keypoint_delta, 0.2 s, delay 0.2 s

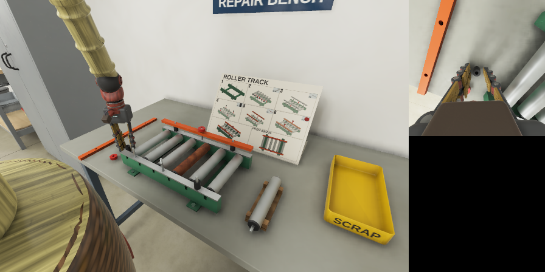R -343 469 703, 0 100 0, 100 0 -7, 34. Camera 498, -1 52 85, 100 3 0

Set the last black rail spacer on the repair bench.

R501433498
